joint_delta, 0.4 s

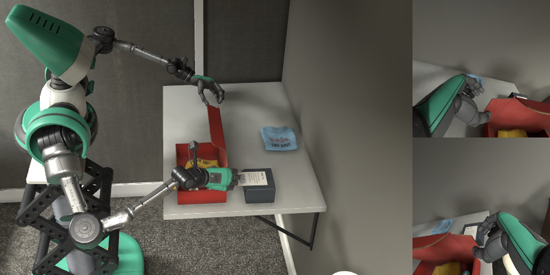R joints 27 56 -23 111 62 -40 65, 566 -188 219, 23 77 -59, 96 -28 2, 36, tips 15 21 124, 21 72 125, 4 72 125, -12 73 122, -27 75 109. L joints 85 78 -93 105 90 -15 59, 575 246 224, 25 -77 -59, -96 -29 -3, 45, tips 15 -16 124, 21 -76 125, 4 -77 125, -12 -78 122, -28 -79 109. Torso joints 273. Base. Camera 376 -1496 1381, 8 79 -61, 100 -10 0

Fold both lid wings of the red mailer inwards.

R511474497498448478558501t500500500i499501501m500499500r499501500l500499500 L494474514465576479444501t500500500i500500500m500500500r500500500l500500500 B500500500
